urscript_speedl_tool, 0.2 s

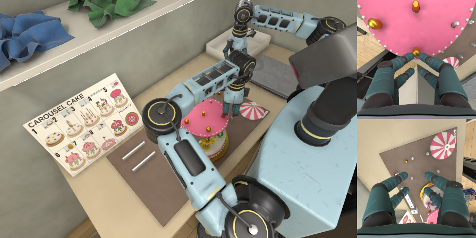R 229 546 757, 0 100 0, 48 0 -88, 31, tips 18 -24 131, 19 24 131, -19 24 131, -19 -24 131. L 167 575 479, 0 100 0, 17 0 99, 8, tips 19 11 131, 19 -13 131, -19 -12 131, -19 13 131. Base. Camera 1664, -5 79 61, 100 6 0

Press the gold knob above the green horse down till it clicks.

speedl(in_tool([0.000, 0.000, 0.000, 0.00, 0.00, 0.00]), a=5) # right
rq_move(182) # right
set_thumb([0.000, 0.000, 0.000]) # right
set_index([0.000, 0.000, 0.000]) # right
set_middle([0.000, 0.000, 0.000]) # right
set_ring([0.000, 0.000, 0.000]) # right
speedl(in_tool([0.000, 0.000, 0.000, 0.00, 0.00, 0.00]), a=5) # left
rq_move(255) # left
set_thumb([0.000, -0.015, 0.000]) # left
set_index([0.000, 0.014, 0.000]) # left
set_middle([0.000, 0.014, 0.000]) # left
set_ring([0.000, -0.011, 0.000]) # left
set_base([0.000, 0.000, 0.00])
